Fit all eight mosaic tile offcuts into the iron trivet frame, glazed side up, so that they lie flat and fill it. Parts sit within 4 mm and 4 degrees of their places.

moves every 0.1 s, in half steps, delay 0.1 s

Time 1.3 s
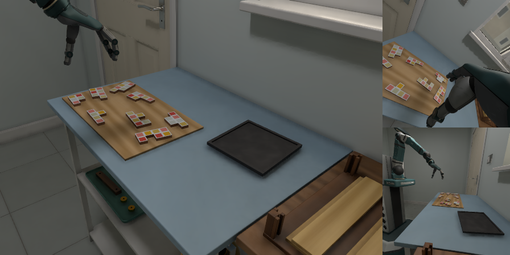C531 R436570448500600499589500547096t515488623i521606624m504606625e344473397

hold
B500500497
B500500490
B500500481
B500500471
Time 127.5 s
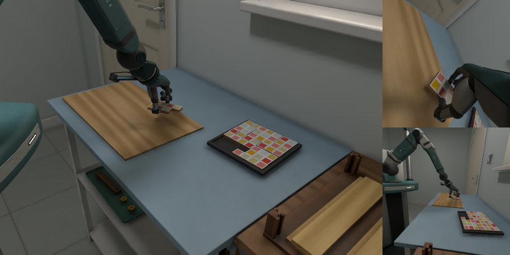C531 R487617464519598491544500590028t516518607i517576608m506545563e433493403

R589502433500522500500
R589504431498520498500
R589504431498520498500
R589506433500520498500
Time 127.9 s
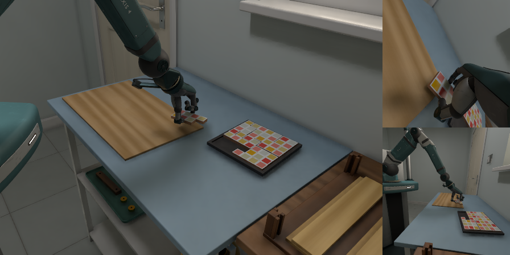C531 R506618450517598487558500582028t516518607i517576608m506545563e442495397

R589508433500520498500
R587510433500520500500
R581512435500518500500
R566516446500514498500
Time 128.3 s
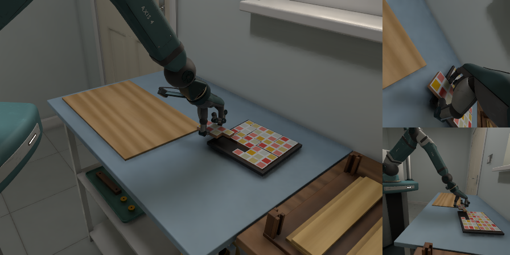C531 R522620438515598485568500573028t516518607i517576608m506545563e448499393

R545520462500510498500
R524512480
hold
hold
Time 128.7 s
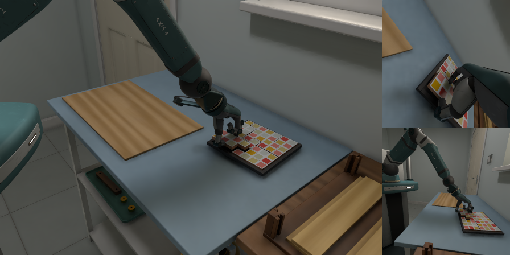C531 R531623431515598484572500569028t516518607i517576608m506545563e454503391

hold
R500502500
R498506500
R498508500
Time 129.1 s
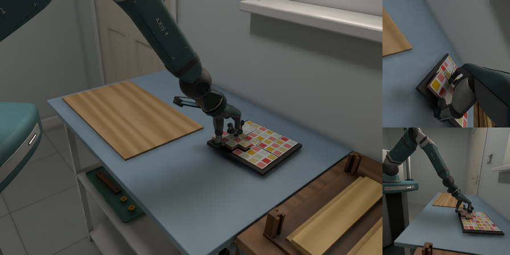C531 R530624431515598484572500569028t516518607i517576608m506545563e454504391

R500508500
R500506500
Rt502511497i501489497
hold
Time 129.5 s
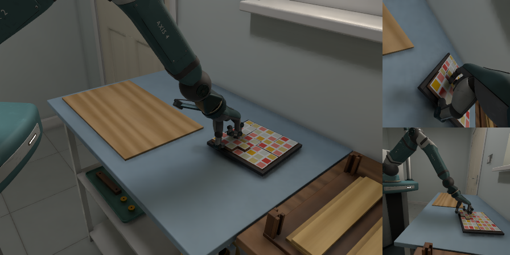C531 R530625431515598484572500569028t517518607i517576607m506545563e455504391

hold
R500500500t501509498i501492498
Rt500503499i500497499
Rt499499500i500501500
Rt499497502i499503502
Rt499496503i499504504
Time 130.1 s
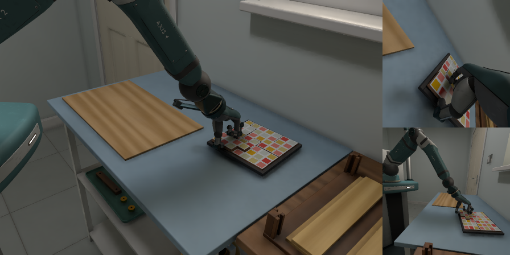C531 R530625431515598484572500569029t517517607i516577607m506545563e455504391

hold
hold
R502502498i500503502
R502498498i500504502
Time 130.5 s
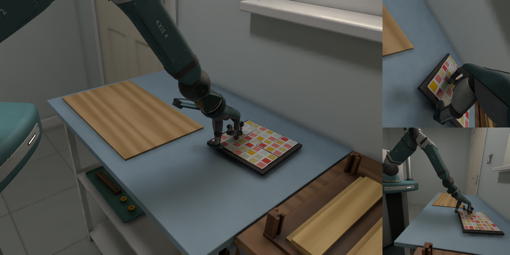C531 R530624431516598485572499569033t516513610i515579610m506545563e455504391

R500488498
R500472498
R502452498i500499499m500499504
R504434498500502502500t499500500m500498507
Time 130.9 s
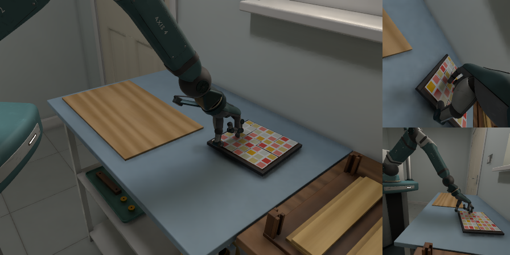C531 R530620431516598484572499569035t516513610i515582612m506545563e452500390

R511414493504510506500m500498508
R521400488509518507500m500500506
R536402479515532511500m500501505
R550412472521544514500
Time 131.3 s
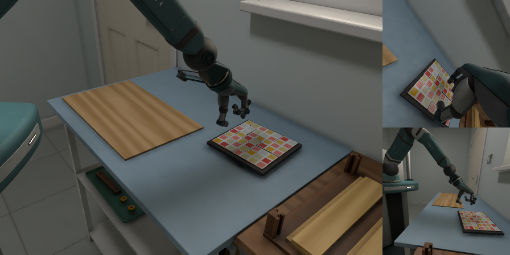C531 R534601430510599488579499561034t515513610i515581611m506543571e446492384

R559434465527552516500
R561458463529554512500
R552484468525544508500
R536502477518532505500
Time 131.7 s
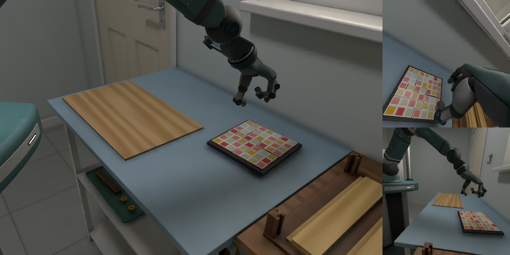C531 R546588423498600507596500527034t515513610i515581611m506544574e449493380

R519504486510518501500
hold
hold
hold
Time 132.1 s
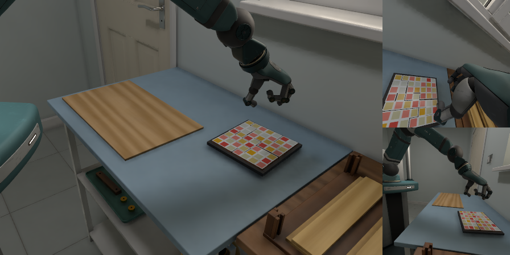C531 R549589422498599514599500516034t515513610i515581611m506544574e450494380

hold
hold
hold
hold
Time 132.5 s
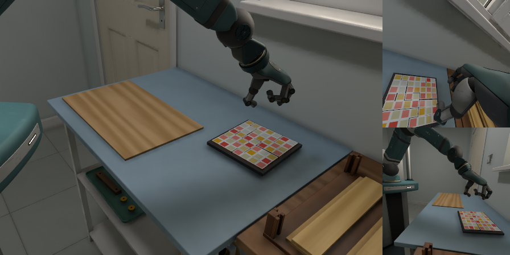C531 R549589421498599514599500516034t515513610i515581611m506544574e450494380

hold
hold
hold
hold
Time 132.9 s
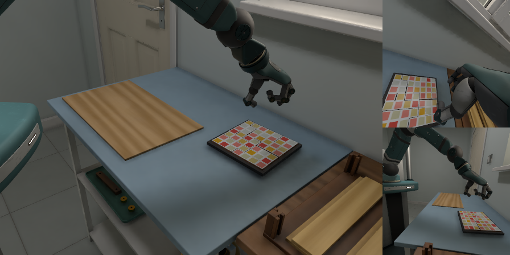C531 R549589421498599514599500516034t515513610i515581611m506544574e450494380

done
